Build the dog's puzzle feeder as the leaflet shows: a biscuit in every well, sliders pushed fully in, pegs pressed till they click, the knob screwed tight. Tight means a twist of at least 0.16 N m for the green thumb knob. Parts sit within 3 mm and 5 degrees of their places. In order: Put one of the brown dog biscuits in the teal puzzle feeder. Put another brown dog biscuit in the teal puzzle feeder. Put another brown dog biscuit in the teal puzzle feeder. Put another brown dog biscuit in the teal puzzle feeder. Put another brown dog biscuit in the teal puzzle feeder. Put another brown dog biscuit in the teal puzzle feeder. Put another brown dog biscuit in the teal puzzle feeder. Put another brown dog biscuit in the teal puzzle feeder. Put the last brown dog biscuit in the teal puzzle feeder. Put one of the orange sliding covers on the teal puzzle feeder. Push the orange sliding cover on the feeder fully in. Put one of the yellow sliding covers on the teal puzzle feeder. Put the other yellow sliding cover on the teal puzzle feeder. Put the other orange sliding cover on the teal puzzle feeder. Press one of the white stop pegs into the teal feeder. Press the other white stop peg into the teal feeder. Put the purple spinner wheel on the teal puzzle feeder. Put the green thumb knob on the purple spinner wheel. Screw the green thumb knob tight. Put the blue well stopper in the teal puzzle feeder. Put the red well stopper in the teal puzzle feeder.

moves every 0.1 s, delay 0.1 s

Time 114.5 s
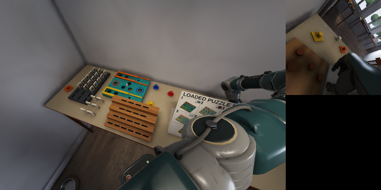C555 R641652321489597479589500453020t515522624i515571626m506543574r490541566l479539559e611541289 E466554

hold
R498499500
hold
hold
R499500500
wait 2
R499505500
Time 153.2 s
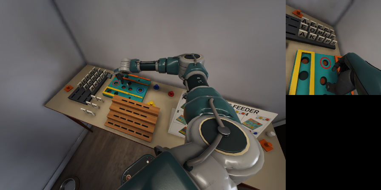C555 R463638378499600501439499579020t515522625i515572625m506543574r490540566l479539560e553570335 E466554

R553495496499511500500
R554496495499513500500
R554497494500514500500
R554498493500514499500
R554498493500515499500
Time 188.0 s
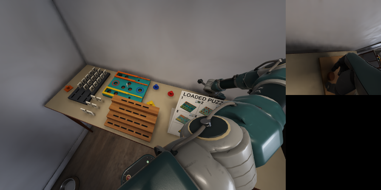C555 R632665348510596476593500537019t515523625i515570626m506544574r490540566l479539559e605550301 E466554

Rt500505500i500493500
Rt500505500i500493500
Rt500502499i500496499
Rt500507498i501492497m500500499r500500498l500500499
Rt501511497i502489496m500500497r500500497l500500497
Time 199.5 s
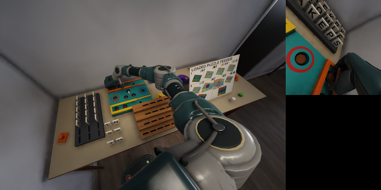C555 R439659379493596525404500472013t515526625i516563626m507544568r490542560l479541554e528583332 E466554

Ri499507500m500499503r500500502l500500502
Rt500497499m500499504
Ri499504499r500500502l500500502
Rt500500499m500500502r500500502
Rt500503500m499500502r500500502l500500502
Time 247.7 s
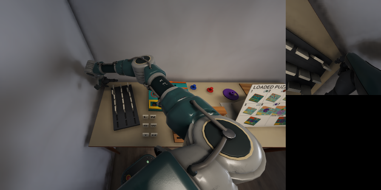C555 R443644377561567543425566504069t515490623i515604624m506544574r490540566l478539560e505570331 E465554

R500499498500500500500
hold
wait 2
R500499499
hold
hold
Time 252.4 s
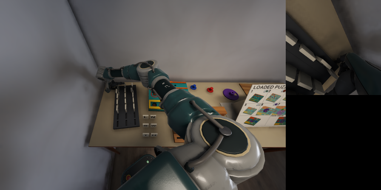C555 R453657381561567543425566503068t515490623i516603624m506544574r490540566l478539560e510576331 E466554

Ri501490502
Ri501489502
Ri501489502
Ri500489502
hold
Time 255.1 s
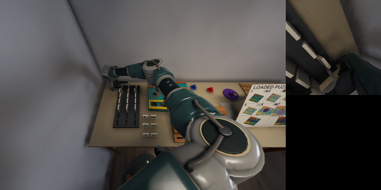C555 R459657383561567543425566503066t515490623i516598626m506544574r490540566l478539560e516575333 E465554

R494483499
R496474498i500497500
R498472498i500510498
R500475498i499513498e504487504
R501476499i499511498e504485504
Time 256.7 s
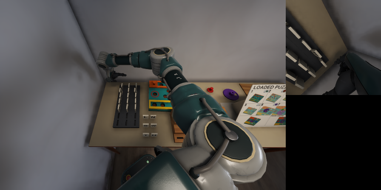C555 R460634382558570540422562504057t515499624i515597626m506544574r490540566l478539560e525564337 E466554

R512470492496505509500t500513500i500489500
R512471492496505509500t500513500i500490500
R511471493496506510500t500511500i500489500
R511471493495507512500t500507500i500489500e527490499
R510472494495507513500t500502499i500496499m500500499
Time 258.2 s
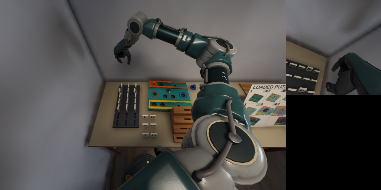C555 R476591372506600503404505529020t515523624i515571625m506543574r490540566l479539559e570554331 E466554

hold
hold
hold
hold
hold
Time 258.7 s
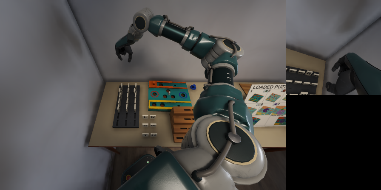C555 R477587371500600500405500532020t515523624i515571625m506543574r490540566l479539559e573553330 E466554

R500500498
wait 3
B499499500
B498497499
B497494499
B496491498
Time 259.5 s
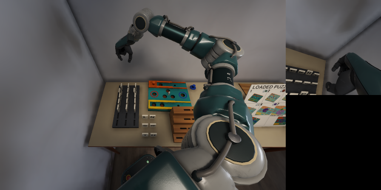C555 R477587371500600500405500532020t515523624i515571625m506543574r490540566l479539559e573554330 E466554

B494488497
B492485496
B490482496
B488479495
B487477494
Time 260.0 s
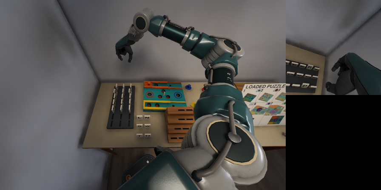C555 R477587371500600500405500532020t515523624i515571625m506543574r490540566l479539559e573554330 E466554

B486474494
B485472494
B483469493
B482466492
B480464491
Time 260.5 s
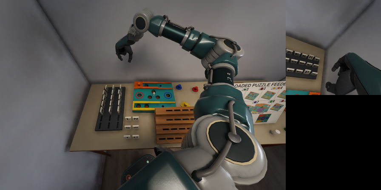C555 R477587371500600500405500532020t515523624i515571625m506543574r490540566l479539559e571553330 E466554

B479462491
B478460491
B477458491
B476457490
B475455489
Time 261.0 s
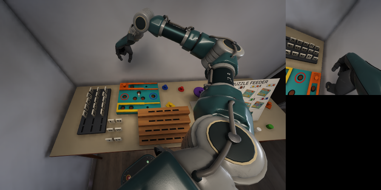C555 R477587371500600500405500532020t515523624i515571625m506543574r490540566l479539559e570554330 E466554

B474453489
B474452489
B473451488
B472450488
B472449488
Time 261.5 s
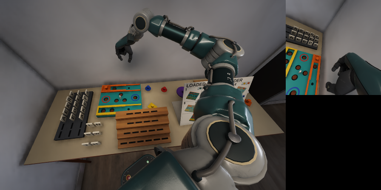C555 R477587371500600500405500532020t515523624i515571625m506543574r490540566l479539559e573553330 E465554

B472449488
B471448487
B471448488
B471447488
B471447488
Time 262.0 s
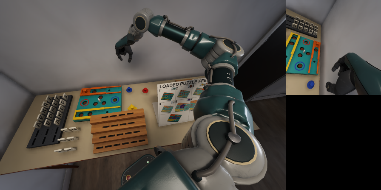C555 R477587371500600500405500532020t515523624i515571625m506543574r490540566l479539559e573554330 E466554

B471448487
B471449488
B472449488
B472449488
B473450488
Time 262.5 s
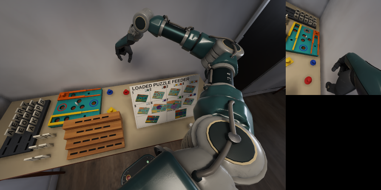C555 R477587371500600500405500532020t515523624i515571625m506543574r490540566l479539559e573554330 E465554

B473451489
B474453489
B475454489
B476456489
B476458490
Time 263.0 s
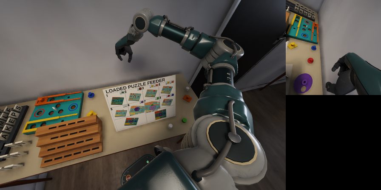C555 R477587371500600500405500532020t515523624i515571625m506543574r490540566l479539559e569554330 E465554

B477459491
B479461491
B480463491
B481466492
B482468493
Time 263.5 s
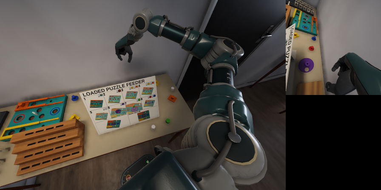C555 R477587371500600500405500532020t515523624i515571625m506543574r490540566l479539559e570554330 E465554

B484470493
B485472493
B487475494
B488478495
B490481496
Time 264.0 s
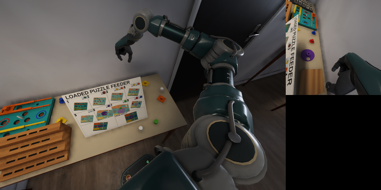C555 R477587371500600500405500532020t515523624i515571625m506543574r490540566l479539559e572554330 E465554

B491484497
B493487497
B494490497
B496493498
B498496499
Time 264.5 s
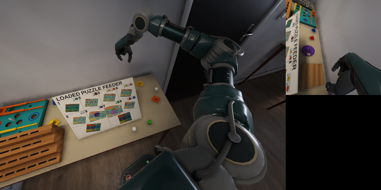C555 R476587371500600500405500532020t515523624i515571625m506543574r490540566l479539559e572554330 E465554

hold
hold
hold
hold
hold
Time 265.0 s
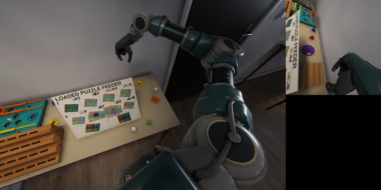C555 R477587371500600500405500532020t515523624i515571625m506543574r490540566l479539559e573554330 E466554

R503506502500501500500
R507514506500502500500
R512525512500504500500
R516533518500505500500
R519540521500506500500
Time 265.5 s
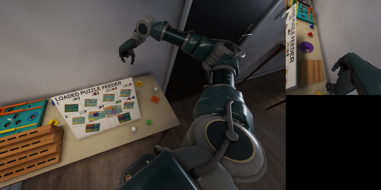C555 R481595376500600500407500536020t515523624i515571625m506543574r490540566l479539559e574555329 E466554

R519542522500508500500
R519543521501509500500
R518543521501510500500
R515542520500513500500e498508500
R511540519500516500500
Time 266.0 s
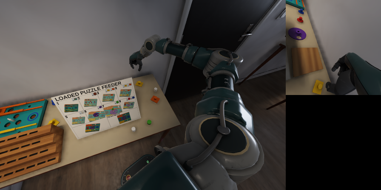C555 R491619388500600500414500551020t515523624i515571625m506543574r490540566l479539559e577562327 E466554

R507539518501515500500
R505541516501512500500
R506542516501509500500
R508539516501506500500
R507530511501503500500
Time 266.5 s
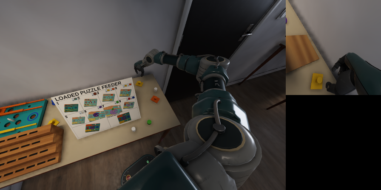C555 R495641398500600499427500569020t515523624i515571625m506543574r490540566l479539559e572568328 E466554

R504519506501502500500
R502509501
hold
R499499498
hold
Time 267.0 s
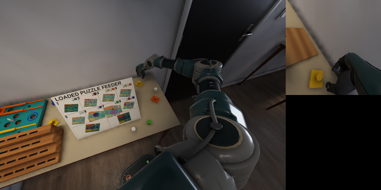C555 R497649401500600500429500571020t515523624i515571625m506543574r490540566l479539559e568573329 E466554

hold
hold
hold
R499498498
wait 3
R497506496
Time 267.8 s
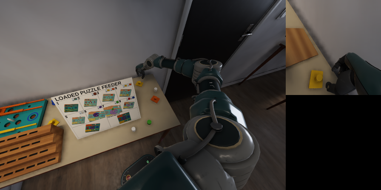C555 R496648401500600500429500571020t515523624i515571625m506543574r490540566l479539559e568572329 E466554

R495513494
R494519492
R494520492500500500500
R495520492
R498516495
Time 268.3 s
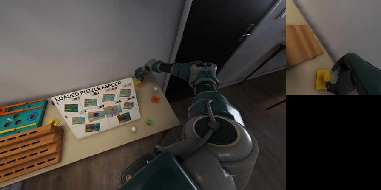C555 R494657399500600500429500570020t515523624i515571625m506543574r490540566l479539559e566576329 E466554

R500514497e493505501
R499512498
R499506499
hold
hold
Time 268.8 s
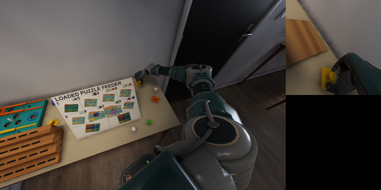C555 R494664398500600500429500571020t515523624i515571625m506543574r490540566l479539559e563579329 E466554

Rt500502500i500497500
Rt500504500i500495500
Rt500504500i500495500
Rt500504500i500495500
Rt500504500i500495500
Ri500495500
Rt499504500i500494500
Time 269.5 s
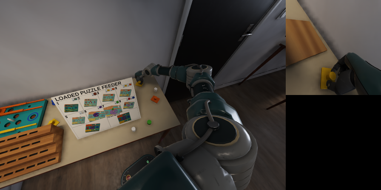C555 R494664398500600500429500571012t515527624i515565626m506543574r490540566l479539559e563579329 E466554

Rt500499500i500498500
Rt500504499i501495498m500500499
Rt501509498i502491497m500500497r500500497l500500498
Rt501513496i502490496l500500497
Rt501512497m500500497r500500497
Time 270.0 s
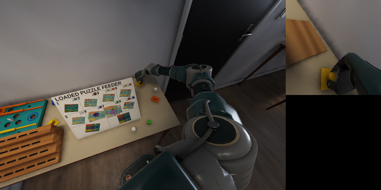C555 R494664398500600500429500571008t515529624i516560625m506544573r490540565l479539559e563579329 E466554

Ri501489497m500500497r500500497l501500497
Rm500500497r500500497
Rm500500497r500500497l501501498
R500498498m500500497r500500497l500500498
R500491498
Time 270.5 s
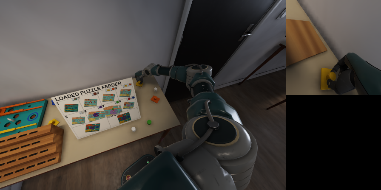C555 R494664398500600500429500571007t515530624i516561625m506544569r490540561l479539555e563579329 E466554

R500481497m500500497r500501497l500500498
R502467496
R505457493m500500497l500501499
R507450492
R507448491m500501498r499501499l500501499
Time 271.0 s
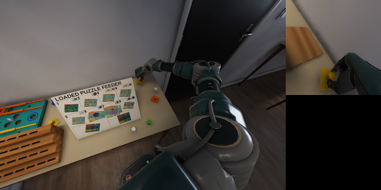C555 R495651397500600500429500571007t515530624i515560626m507544564r491541557l479540552e569573328 E466554

R506449490
R505454488e516480495
R503466489
R501478491
R499490494
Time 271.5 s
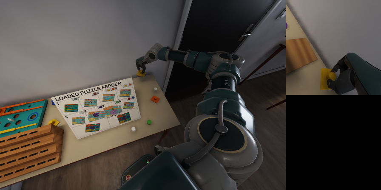C555 R498627393500600501429500571007t515530624i515560626m507545563r490542556l478541551e579563325 E466554

hold
hold
R500499499
hold
B502504503
B504511507
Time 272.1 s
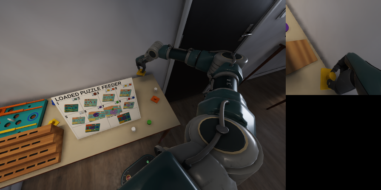C555 R498624392500600500429500571007t515530624i515560626m507545563r490542556l478541551e580562325 E466554

B507520512
B509528517
B512535521
B514542525
B516548529
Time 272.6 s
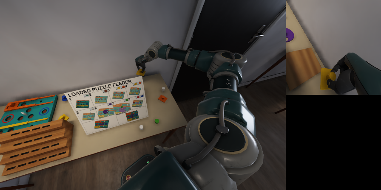C555 R497624391500600500429500570007t515530624i515560626m507545563r490542556l478541551e576562325 E465554

B518553533
B519557535
B520561537
B521564539
B521566541
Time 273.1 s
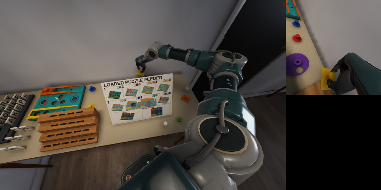C555 R498624391500600500429500571007t515530624i515560626m507545563r490542556l478541551e580562324 E465554

Rt503511497r500501500l500501500 B521567541
B522567541
B522566540
B521564539
Rt500511497 B519561537
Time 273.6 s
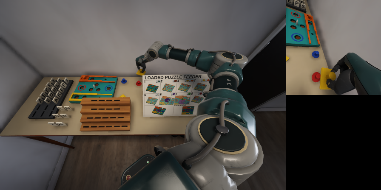C555 R498624391500600500429500571007t517530624i515560626m507545563r490543556l478542551e580562325 E466554

B518557535
B517552532
B516546528
B514540524
B512533520
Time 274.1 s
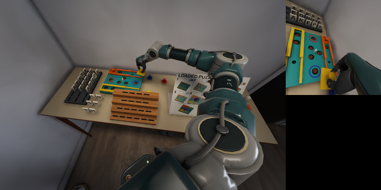C555 R499624392500600500429500571007t516530624i515560626m507545563r490543556l478542551e578562325 E466554

B509526516
B506519512
B504511507
hold
hold
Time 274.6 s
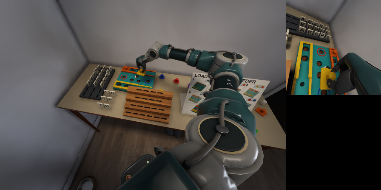C555 R499624392500600500429500571007t516530624i515560626m507545563r490543556l478542551e581562325 E466554

hold
hold
hold
hold
hold
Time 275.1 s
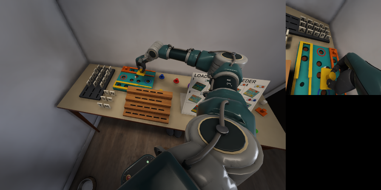C555 R498624392500600500429500571007t516530624i515560626m507545563r490543556l478542551e580562325 E465554

hold
R500507495
R500517491500499500500
R501529485500496500500
R502538480501494500500
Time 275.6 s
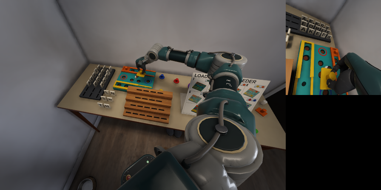C555 R498628390500600500429500570007t516530624i515560626m507545563r490543556l478542551e580563324 E466554

R503543477501495500500
R503541478500497500500
R502532484500498500500
R501522491
R500511496
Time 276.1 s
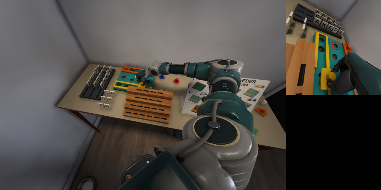C555 R499649380500600500424500564007t516530624i515560626m507545563r490543556l478542551e582568322 E465554

hold
hold
Rt500510497
hold
R500501498
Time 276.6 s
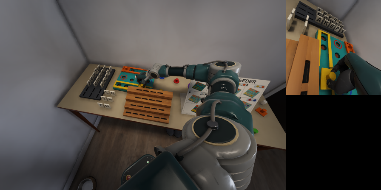C555 R500652380500600500423500564007t516530624i515560626m507545563r490543556l478542551e581569322 E466554

R499503497500499500500
R499504496500498500500
R499504496500498500500
R499504497
R499504498
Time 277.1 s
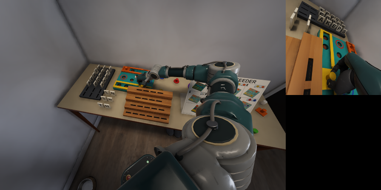C555 R499653379500600500422500563007t516530624i515560626m507545563r490543556l478542551e581570322 E466554

R500504498
R500504498
R500504498
R499504498
R499504499
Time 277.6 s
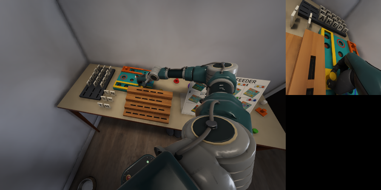C555 R499656379500600500422500562007t516530624i515560626m507545563r490543556l478542551e580571322 E466554

R500504499
R500499498
hold
hold
hold
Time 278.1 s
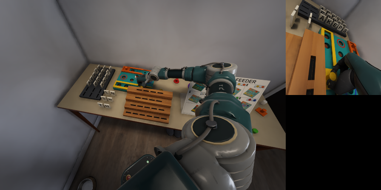C555 R499656379500600500422500563007t515530624i516560625m507545563r490543556l478542551e580572323 E466554

hold
hold
R495500499
R488500500
R482499502
R478500503
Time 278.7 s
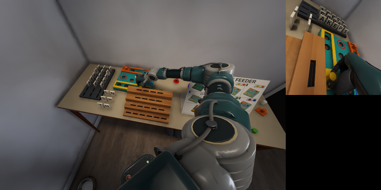C555 R497657379500600500422500563008t515530624i516560625m507545563r490543556l478542551e578572323 E465554

R473500504500499500500
R468500505
R466500506
R466500506
R466499505
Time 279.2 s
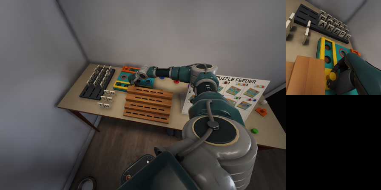C555 R482657383500600500421500562008t515530624i516560625m507545563r490543556l478542551e567577328 E465554

R466500505
R466500505
R466500505
R466500505e465503506
R467500505
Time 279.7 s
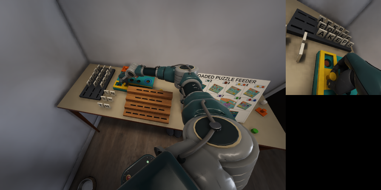C555 R462657387500600500421500562007t515530624i516560625m507545563r490543556l478542551e551581331 E466554

R473500503
R482500501
R491500499
hold
R499500497500500500500
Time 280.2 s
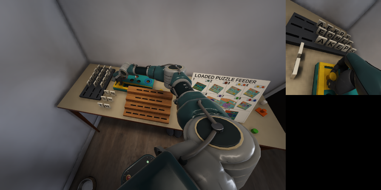C555 R453657389500600500422500562007t515530624i516560625m507545563r490543556l478542551e539582332 E466554

hold
hold
R498500498
R496500498
R495500498
R496500498t502509498i501492497
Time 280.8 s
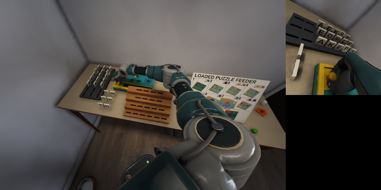C555 R451657389500600500422500562007t515530624i516560625m507545563r490543556l478542551e538582333 E466554

R498500498t500503499i500497499
Rt500499500i500501500
Ri500502500
Rt501499500i500502500
Rt501499500i500503500
